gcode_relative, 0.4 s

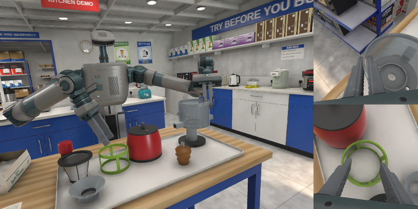R 669 -39 130, 12 42 -90, 96 -27 0, 61. L 757 377 235, 65 -38 -66, -51 -86 -1, 8. Camera 1389 -41 390, -94 29 -19, 30 95 -7

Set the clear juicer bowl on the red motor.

T2 G91 G1 X-38.0 Y-79.2 Z23.3 A0.0 B0.0 C0.0 S0.0
